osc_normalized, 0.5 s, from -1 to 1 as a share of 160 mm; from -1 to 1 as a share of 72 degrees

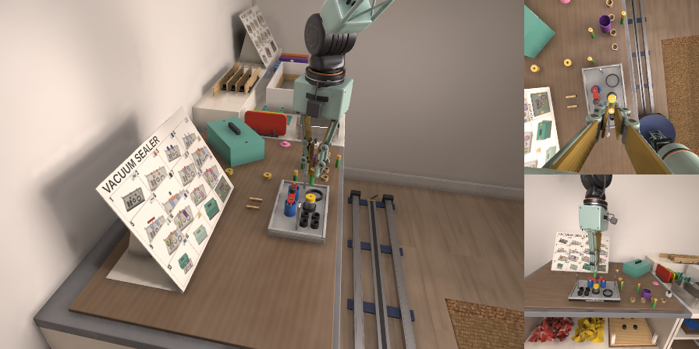R 420 -588 178, 0 -2 -100, -97 24 -1, 13. Base. Camera 387 225 674, 17 -82 -55, -97 -22 2

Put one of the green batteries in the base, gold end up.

[0.017, 0.354, -0.301, 0.000, 0.000, 0.000, 0.89, 0.000, 0.000, 0.000]
